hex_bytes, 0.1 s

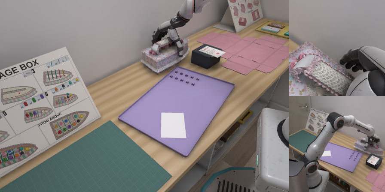R 97 497 998, -1 100 0, -65 0 76, 136, tips 21 -31 166, 30 163 168, 6 164 168, -18 164 163, -40 160 136. Base. Camera 570, -3 64 77, 100 5 0

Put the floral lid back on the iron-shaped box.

80780473780080080000D800800800800800800800800800800800800800800800800800800
